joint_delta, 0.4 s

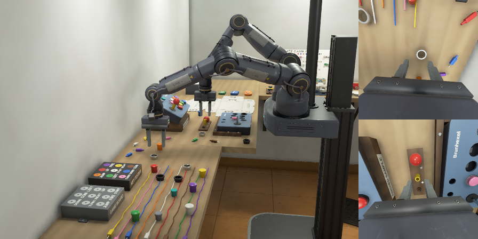R joints -3 52 10 97 -42 44 -46, 483 -110 71, -1 0 -100, -100 0 1, 32. L joints 23 64 14 49 -35 65 -93, 625 379 65, 0 -1 -100, 100 0 0, 51. Torso joints 571. Base. Camera 197 1953 640, 20 -94 -28, -98 -20 -2

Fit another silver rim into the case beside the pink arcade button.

L505528501438502522471500 B500500500
